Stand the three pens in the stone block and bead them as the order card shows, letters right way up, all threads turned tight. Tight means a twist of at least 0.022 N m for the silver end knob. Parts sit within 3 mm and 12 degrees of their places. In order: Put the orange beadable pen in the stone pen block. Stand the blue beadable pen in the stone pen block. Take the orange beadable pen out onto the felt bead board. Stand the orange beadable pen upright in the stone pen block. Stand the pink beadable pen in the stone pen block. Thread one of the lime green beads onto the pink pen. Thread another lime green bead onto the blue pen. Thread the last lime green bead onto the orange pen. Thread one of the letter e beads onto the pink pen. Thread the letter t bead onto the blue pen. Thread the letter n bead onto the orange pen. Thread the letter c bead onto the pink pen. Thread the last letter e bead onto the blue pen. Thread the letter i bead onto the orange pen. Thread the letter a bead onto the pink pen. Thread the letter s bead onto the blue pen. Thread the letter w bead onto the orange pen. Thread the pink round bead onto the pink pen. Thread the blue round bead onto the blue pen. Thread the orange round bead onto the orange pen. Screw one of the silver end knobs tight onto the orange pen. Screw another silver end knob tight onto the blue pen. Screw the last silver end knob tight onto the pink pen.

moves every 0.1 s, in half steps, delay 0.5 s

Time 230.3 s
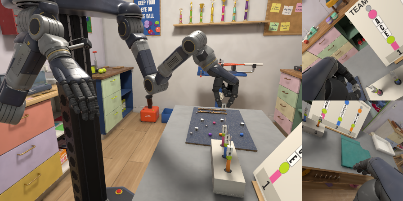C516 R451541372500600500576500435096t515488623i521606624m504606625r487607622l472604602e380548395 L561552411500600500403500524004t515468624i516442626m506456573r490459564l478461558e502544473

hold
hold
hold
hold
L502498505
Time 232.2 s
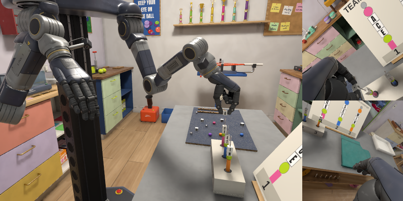C516 R451541372500600500576500435096t515488623i521606624m504606625r487607622l472604602e380548395 L562557408500600500403500524004t515468624i516442626m506456573r490459564l478461558e501545473

L498502504
hold
hold
hold
L499506502
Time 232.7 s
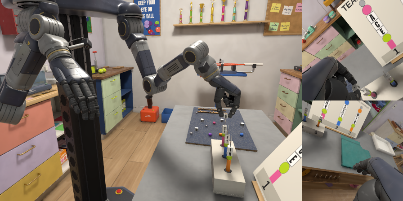C516 R451541372500600500576500435096t515488623i521606624m504606625r487607622l472604602e380548396 L562560407500600500403500524004t515468624i516442626m506456573r490459564l478461558e500545473

L499512502
L499518502
L501520503
L501518503
L499516502
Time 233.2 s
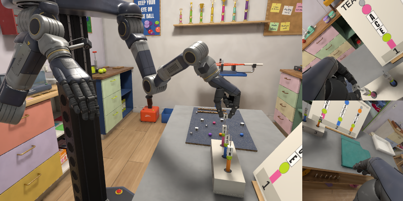C516 R451541372500600500576500435096t515488623i521606624m504606625r487607622l472604602e380548395 L562560407500600500403500524004t515468624i516442626m506456573r490459564l478461558e500545473

L499512502
L498508504
hold
L499500502
hold
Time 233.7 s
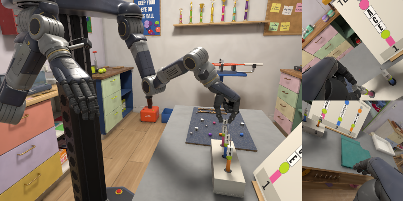C516 R451541372500600500576500435096t515488623i521606624m504606625r487607622l472604602e380548395 L562565407500600500403500524004t515468624i516442626m506456573r490459564l478461558e499547475

hold
Li500502500
Lt500499500i500501500
Lt500501500i500499500
Lt500502500i500498500
Lt500504500i500496500
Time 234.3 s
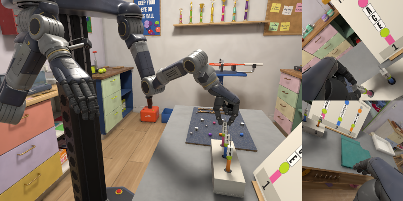C516 R451541372500600500576500435096t515488623i521606624m504606625r487607622l472604602e380548395 L562567407500600500403500524004t515468624i516442626m506456573r490459564l478461558e498547476

Lt500505500i499495500
Lt500503500i499493500m500500501r500500501l500500501
hold
Lt500499500r500500502
Li500499499
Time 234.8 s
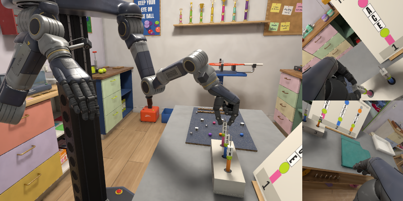C516 R451541372500600500576500435096t515488623i521606624m504606625r487607622l472604602e380548395 L562567407500600500403500524006t515470624i516441626m506456573r490459564l478461558e498547475

Ll501500500
hold
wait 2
L499496502
L499484502
L500470504
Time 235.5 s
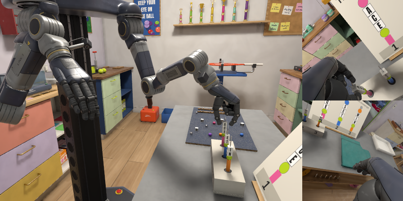C516 R451541372500600500576500435096t515488623i521606624m504606625r487607622l472604602e380548395 L562567407500600500403500524013t515473624i516434625m506456574r490459566l479461559e498547476

L500452513
L500442527
L500448556500504500500
L501466584500508500500
L502492600500510500500
L503512603500512500500
L502524600502510501500
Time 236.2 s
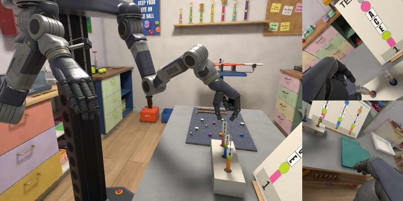C516 R451541372500600500576500435096t515488623i521606624m504606625r487607622l472604602e380548395 L562561408500600500403500524013t515473624i516434625m506456574r490459566l479461559e500546474

L501532598502510501500
L501538598500510500500
L501540598500510500500
L502542596500510500500
L503544594500510500500
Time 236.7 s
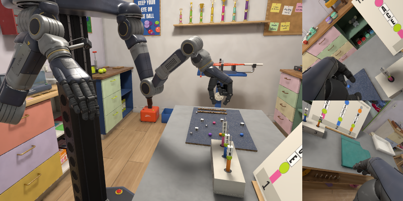C516 R451541372500600500576500435096t515488623i521606624m504606625r487607622l472604602e380548396 L563555430501600500405501531013t515473624i516434625m506456574r490459566l479461559e496551484

L501544593500510500500
L501546593500512500500
L499548592500512500500
L499550588500510500500
L501554575502508501500
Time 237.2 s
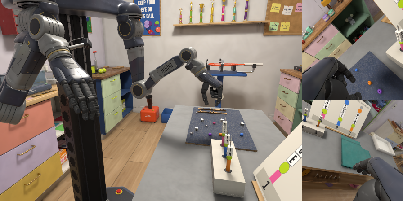C516 R451541372500600500576500435096t515488623i521606624m504606625r487607622l472604602e380548395 L563565457500600500408500540013t515473624i516434625m506456574r490459566l479461559e482556497

L500556561502508501500
L499550545500508500500
L500542530
L500530518501502498500
L497520510501502498500
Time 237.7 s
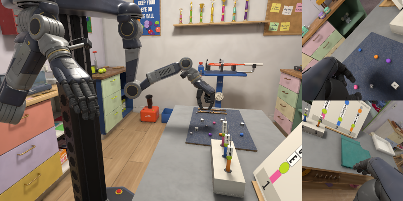C516 R451541372500600500576500435096t515488623i521606624m504606625r487607622l472604602e380548395 L563578481500600499413500549013t515473624i516434625m506456574r490459566l479461559e472557501

L499512506500502500500
hold
L499500502
hold
hold
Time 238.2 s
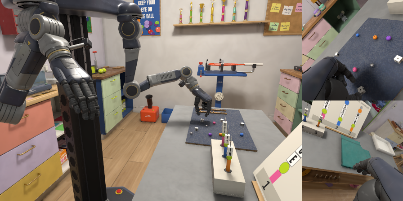C516 R451541372500600500576500435096t515488623i521606624m504606625r487607622l472604602e380548395 L564591492500600500416500554013t515473624i516434625m506456574r490459566l479461559e469557501

hold
hold
L497500501
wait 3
L501506498500496500500
L501514498500494500500
L501518498
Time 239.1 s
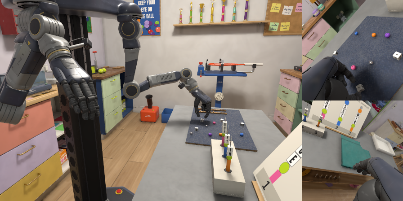C516 R451541372500600500576500435096t515488623i521606624m504606625r487607622l472604602e380548395 L564593493500600500416500555013t515473624i516434625m506456574r490459566l479461559e469557501

L500518500
L500514500
L499510502
L499504502
hold
hold
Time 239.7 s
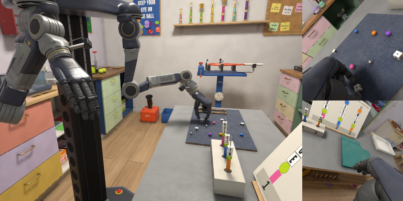C516 R451541372500600500576500435096t515488623i521606624m504606625r487607622l472604602e380548395 L564596493500600500415500553013t515473624i516434625m506456574r490459566l479461559e468557501

Lt500495500i499503500
hold
Lt500495500i500503500
Lt500495500i500504500
Lt500495500i500504500
Lt500495500i500504500
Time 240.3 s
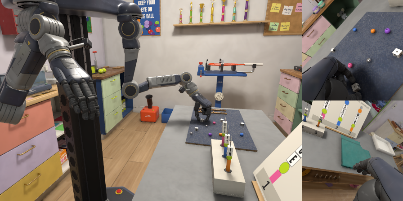C516 R451541372500600500576500435096t515488623i521606624m504606625r487607622l472604602e380548395 L564598493500600500415500553012t515472624i515434625m506456574r490459566l479461559e468557501

Lt500499499i500501499
Lm500500499r500500499
Ll500500499
hold
Lr500500499
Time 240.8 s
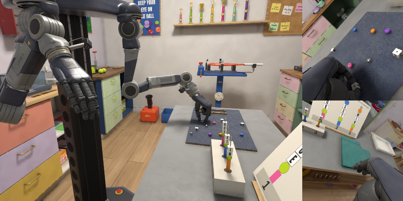C516 R451541372500600500576500435096t515488623i521606624m504606625r487607622l472604602e380548395 L564598493500600500415500553003t515465625i515438626m506456574r490459566l479461559e468557501

Li500500501
hold
L498492499500498500500i500501500
L498478499m500500499
L499458497500498500500
L497438492500496500500
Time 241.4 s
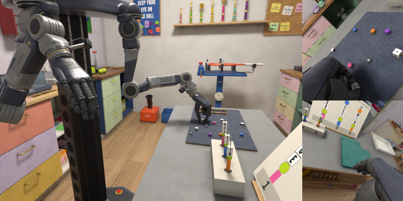C516 R451541372500600500576500435096t515488623i521606624m504606625r487607622l472604602e380548395 L564598493500600500415500553003t515466624i515439625m506456573r490459565l479461558e468557501

L496428473500494500500
L494426447500492500500
L493430427500492500500
L493436415500492500500
L491444409500492500500
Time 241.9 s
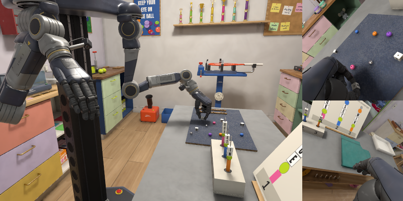C516 R451541372500600500576500435096t515488623i521606624m504606625r487607622l472604602e380548395 L564593492500600500414500551003t515465624i515438625m506456572r490459565l479461558e468557501

L490452407499492502500
L490454407497492501500
L491456405498492499500
L492458403500492500500
L492458403500492500500
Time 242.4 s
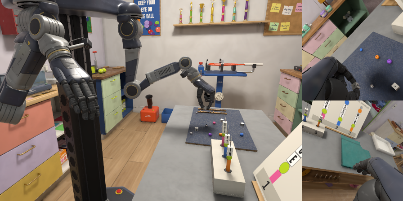C516 R451541372500600500576500435096t515488623i521606624m504606625r487607622l472604602e380548395 L563574477500600500411500545003t515465624i515438625m506456572r490459565l479461558e473557501

L490460402500494500500
L490462402500494500500
L490464402498492499500
L490466402498492499500
L489474400500492500500
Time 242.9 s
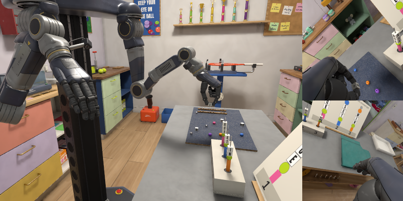C516 R451541372500600500576500435096t515488623i521606624m504606625r487607622l472604602e380548395 L561562450500600500407500538003t515465624i515438625m506456572r491459565l479461558e485556495

L490482398499492502500
L490488402498494499500
L492494412498494499500
L492504428498494499500
L494516447
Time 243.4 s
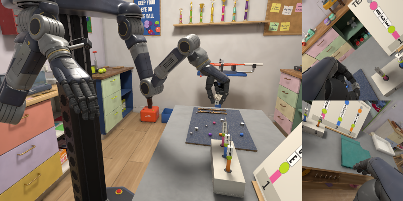C516 R451541372500600500576500435096t515488623i521606624m504606625r487607622l472604602e380548395 L559552422500600500405500531003t515465624i515438625m506456572r490459565l479461558e498549480

L497522467498498499500
L498520483
L498514495
L499508502
Le507498504
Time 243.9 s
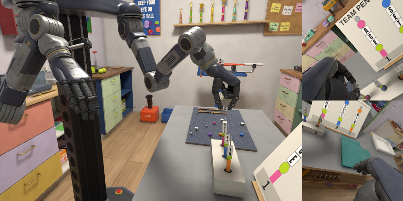C516 R451542372500600500576500435096t515488623i521606624m504606625r487607622l472604602e380548396 L556550397500600500403500525003t515465624i515438625m506456572r490459565l479461558e502539464

hold
hold
L499500502
hold
L500502500
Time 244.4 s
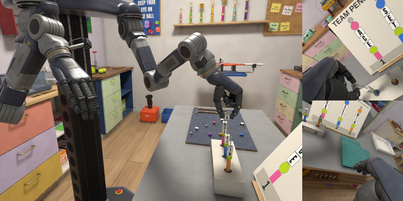C516 R451541372500600500576500435096t515488623i521606624m504606625r487607622l472604602e380548396 L556555391500600500403500524003t515465624i515438625m506456572r490459565l479461558e502538463

L503506499
L504508497
L505512496
L503514495500500500500
L501512498
L500510500
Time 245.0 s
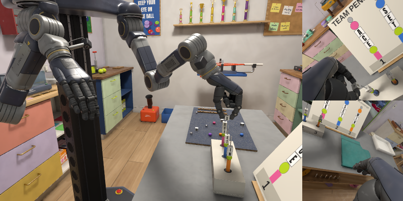C516 R451541372500600500576500435096t515488623i521606624m504606625r487607622l472604602e380548396 L556555391500600500403500524003t515465624i515438625m506456572r490459565l479461558e502538463

L501508503
L500504504
L500502504
hold
hold
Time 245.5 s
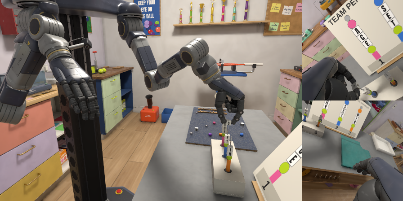C516 R451541372500600500576500435096t515488623i521606624m504606625r487607622l472604602e380548396 L557559390500600500403500524003t515465624i515438625m506456572r490459565l479461558e502538463

L499498502
hold
hold
hold
hold
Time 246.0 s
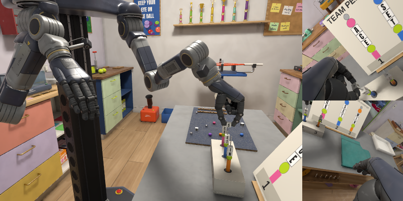C516 R451541372500600500576500435096t515488623i521606624m504606625r487607622l472604602e380548396 L557560390500600500403500524003t515465624i515438625m506456572r490459565l479461558e502539463

L500498504
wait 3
L499506502
L499512502
L499518502
L499520502
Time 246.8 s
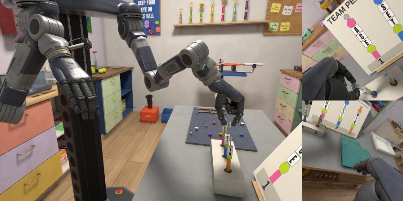C516 R451541372500600500576500435096t515488623i521606624m504606625r487607622l472604602e380548396 L557560390500600500403500524003t515465624i515438625m506456572r490459565l479461558e502539463

L498520504
L498516504
L501512503
L501506503
L499504502
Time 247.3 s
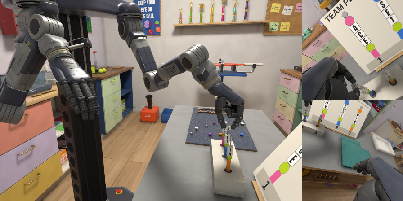C516 R451541372500600500576500435096t515488623i521606624m504606625r487607622l472604602e380548396 L557563390500600500403500524003t515465624i515438625m506456572r490459565l479461558e502539464

hold
hold
hold
hold
Lt500499500i500501500
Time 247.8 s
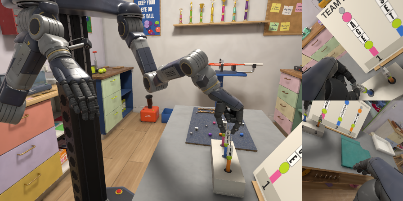C516 R451541372500600500576500435096t515488623i521606624m504606625r487607622l472604602e380548396 L557567390500600500403500524003t515465624i515438625m506456572r491459565l479461558e501540465

Lt500502500i500498500
Lt500503500i500497500
Lt500504500i500495500
Lt500505500i499497500m500500501
Lr500500501l500500501
Lm500500502
Lt500501500
hold
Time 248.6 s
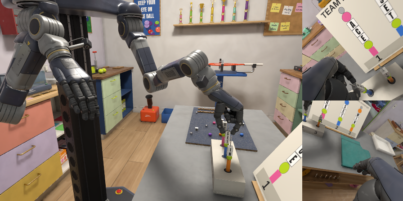C516 R451541372500600500576500435096t515488623i521606624m504606625r487607622l472604602e380548396 L557567390500600500403500524006t515468624i516436625m506456572r490459565l479461558e501540465

hold
hold
L500490504
L500476504
L503460508
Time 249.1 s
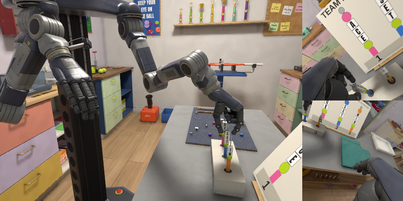C516 R451541372500600500576500435096t515488623i521606624m504606625r487607622l472604602e380548396 L557567390500600500403500524012t515472624i515434625m506456574r491459565l479461559e501540465

L509442518
L522444541500496500500
L540458566500490500500
L550480585502486501500
L554500591502486501500
L556516592500486500500
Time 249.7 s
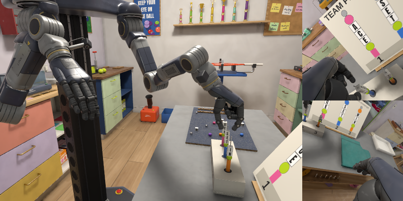C516 R451541372500600500576500435096t515488623i521606624m504606625r487607622l472604602e380548396 L557562390500600500403500524012t515472624i515434625m506456574r491459566l479461559e502540464

L554522591500486500500
L552526590500486500500
L550530589500484500500
L549532587500484500500
L550534585500486500500
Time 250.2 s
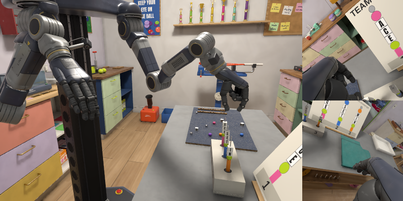C516 R451541372500600500576500435096t515488623i521606624m504606625r487607622l472604602e380548396 L568554408500600500401500515012t515472624i515434625m506456574r491459566l479461559e505541470

L550538585500486500500
L550538585501486498500
L549540587501484498500
L549538587501484498500
L549540584500486500500
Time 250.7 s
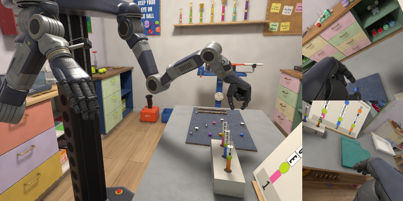C516 R451541372500600500576500435096t515488623i521606624m504606625r487607622l472604602e380548396 L583561432500600500400500501012t515472624i515434625m506456574r491459566l479461559e504546480

L549542582500486500500
L544546575499486497500
L536550564499488497500
L526550550500488500500
L520546535501490498500
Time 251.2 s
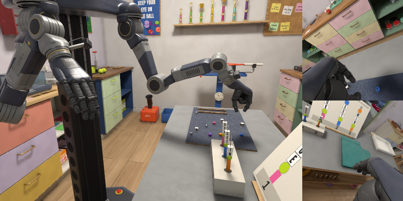C516 R451541372500600500576500435096t515488623i521606624m504606625r487607622l472604602e380548396 L597572456500600500401500487012t515472624i515434625m506456574r491459566l479461559e505547486

L511538522501494498500
L504526513501496498500
L501512507
L500506504500498500500
L499502502
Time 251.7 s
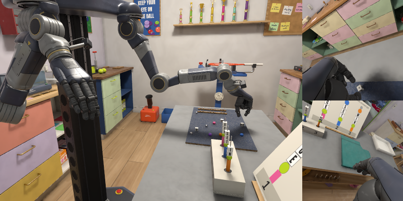C516 R451541372500600500576500435096t515488623i521606624m504606625r487607622l472604602e380548396 L608586474499600500403499475012t515472624i515434625m506456574r491459566l479461559e508546490

hold
hold
hold
hold
L498498499
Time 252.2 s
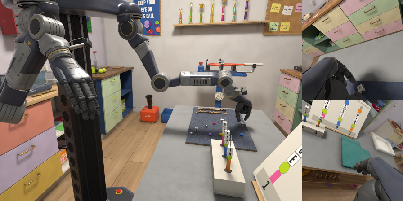C516 R451541372500600500576500435096t515488623i521606624m504606625r487607622l472604602e380548396 L610593478500600500404500471012t515472624i515434625m506456574r491459566l479461559e509546491

hold
L498498499
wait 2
L498506499
L500514500
L500518500
L500516500
L497514501
L497510501
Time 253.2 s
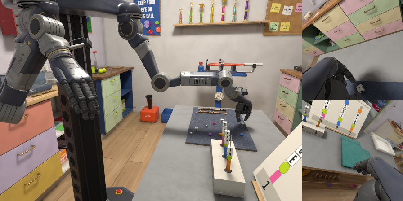C516 R451541372500600500576500435096t515488623i521606624m504606625r487607622l472604602e380548396 L610593478500600500404500471012t515472624i515434625m506456574r491459566l479461559e509546491

hold
hold
Lt500497500i500504500
Lt500496500i500505500
Li501505500
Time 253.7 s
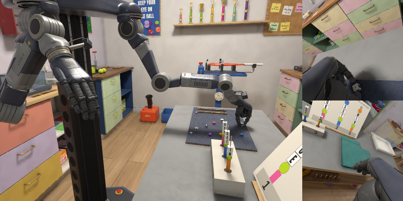C516 R451541372500600500576500435096t515488623i521606624m504606625r487607622l472604602e380548396 L611597477500600500404500471012t515472624i515434625m506456574r491459566l479461559e509546491

Lt501496500i501505500
Lt500497500i500505500
Lt500497500i500505500
Lt500500499i500502499
Lm500500499l500500499
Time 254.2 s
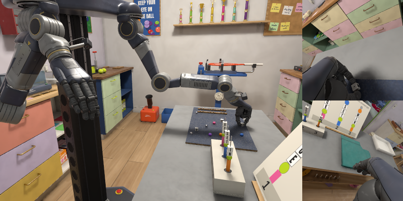C516 R451541372500600500576500435096t515488623i521606624m504606625r487607622l472604602e380548396 L611598477500600500404500471007t515469624i515438626m506456574r491459566l479461559e509546491

Lr500500499
Lt500499500m500500498
hold
L499496502
L499482502500502500500
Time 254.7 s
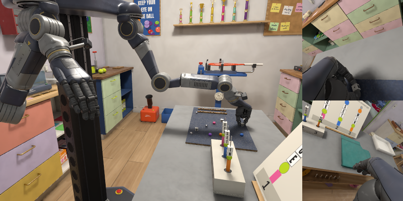C516 R451541372500600500576500435096t515488623i521606624m504606625r487607622l472604602e380548396 L610598477500600500404500471004t515468624i516441626m506456574r491459566l479461559e509546491

L498464499500504500500
L495444493500506500500
L487430482500510500500
L474426459500512500500e496502498
L463430438500512500500
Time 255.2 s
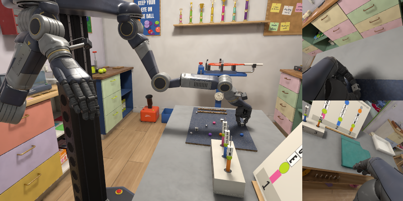C516 R451541372500600500576500435096t515488623i521606624m504606625r487607622l472604602e380548396 L610598477500600500404500471005t515469624i516441625m506456572r491459565l479461558e509546491

L454438424500512500500
L451446418500512500500
L448454414499512502500
L449458412499512502500
L449458412500512500500
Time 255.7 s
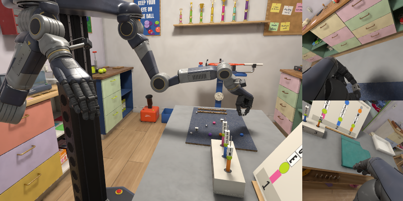C516 R451541372500600500576500435096t515488623i521606624m504606625r487607622l472604602e380548396 L607581471500600500402500479005t515469624i516441625m506456572r491459565l479461558e508547490

L449460412500512500500
L447462411499512502500t501499500
L447462411499512502500
L447462411500512500500
L447464411500514500500
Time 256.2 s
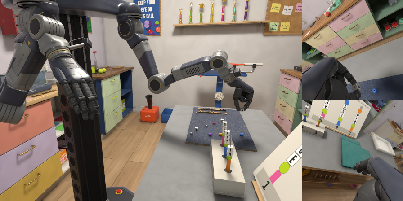C516 R451541372500600500576500435096t515488623i521606624m504606625r487607622l472604602e380548396 L593567447500600500400500490005t515468624i516442625m506456572r491459565l479461558e506547485

L447468411499514502500t500499500
L447470411499512502500
L446472409500512500500
L446476409500512500500
L446482409500512500500
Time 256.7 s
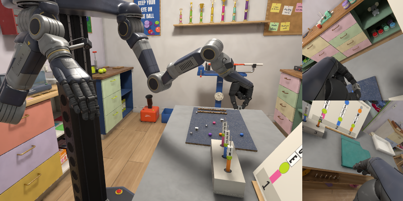C516 R451541372500600500576500435096t515488623i521606624m504606625r487607622l472604602e380548396 L579557422501600500400501502004t515468624i516442625m506456572r491459565l479461558e506543476

L445488410498512499500
L449494417497512501500
L456500425499510502500
L465510441500508500500
L474520459498506499500
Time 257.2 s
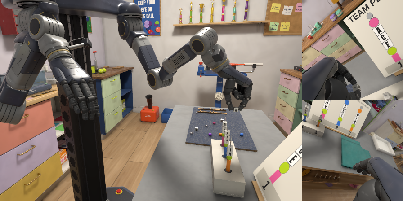C516 R451541372500600500576500435096t515488623i521606624m504606625r487607622l472604602e380548396 L565550396500600501401500514005t515469624i516442625m506456572r491459565l479461558e506536463

L484522478
L493518492
L498512499
L499506502
hold
